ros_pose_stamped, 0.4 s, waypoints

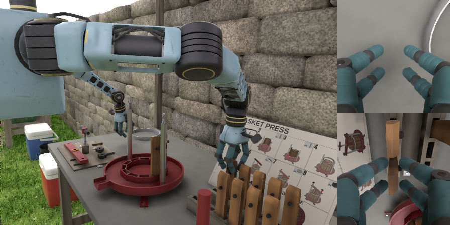R 560 -280 159, 0 0 -100, -100 -1 0, 13, tips 19 -14 131, 19 15 131, -19 16 131, -19 -16 131. L 553 471 64, 25 7 -97, 93 25 26, 26, tips 19 21 131, 19 -21 131, -19 -21 131, -19 21 131. Base. Camera -33 -768 493, 56 80 -22, 82 -57 3
right_pose: {position: {x: 0.5598, y: -0.2803, z: 0.1588}, orientation: {x: -0.709, y: 0.705, z: 0.001, w: 0.000}}
right_gripper: {position: 0.0130}
right_thumb: {thumb_x: 0.0188, thumb_y: -0.0145, thumb_z: 0.1312}
right_index: {index_x: 0.0186, index_y: 0.0148, index_z: 0.1313}
right_middle: {middle_x: -0.0186, middle_y: 0.0160, middle_z: 0.1314}
right_ring: {ring_x: -0.0186, ring_y: -0.0160, ring_z: 0.1313}
left_pose: {position: {x: 0.5528, y: 0.4713, z: 0.0640}, orientation: {x: 0.604, y: 0.787, z: 0.104, w: 0.078}}
left_gripper: {position: 0.0257}
left_thumb: {thumb_x: 0.0186, thumb_y: 0.0209, thumb_z: 0.1308}
left_index: {index_x: 0.0186, index_y: -0.0210, index_z: 0.1313}
left_middle: {middle_x: -0.0186, middle_y: -0.0210, middle_z: 0.1313}
left_ring: {ring_x: -0.0186, ring_y: 0.0211, ring_z: 0.1312}
base: {forward: 0.0000, left: 0.0000, turn_left: 0.000}

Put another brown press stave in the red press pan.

right_pose: {position: {x: 0.5600, y: -0.2798, z: 0.1572}, orientation: {x: -0.709, y: 0.705, z: 0.000, w: 0.001}}
right_gripper: {position: 0.0000}
right_thumb: {thumb_x: 0.0188, thumb_y: -0.0125, thumb_z: 0.1304}
right_index: {index_x: 0.0186, index_y: 0.0117, index_z: 0.1316}
right_middle: {middle_x: -0.0186, middle_y: 0.0073, middle_z: 0.1313}
right_ring: {ring_x: -0.0186, ring_y: -0.0089, ring_z: 0.1314}
left_pose: {position: {x: 0.5527, y: 0.4712, z: 0.0641}, orientation: {x: 0.604, y: 0.787, z: 0.104, w: 0.078}}
left_gripper: {position: 0.0258}
left_thumb: {thumb_x: 0.0186, thumb_y: 0.0202, thumb_z: 0.1305}
left_index: {index_x: 0.0186, index_y: -0.0211, index_z: 0.1316}
left_middle: {middle_x: -0.0186, middle_y: -0.0211, middle_z: 0.1316}
left_ring: {ring_x: -0.0186, ring_y: 0.0212, ring_z: 0.1315}
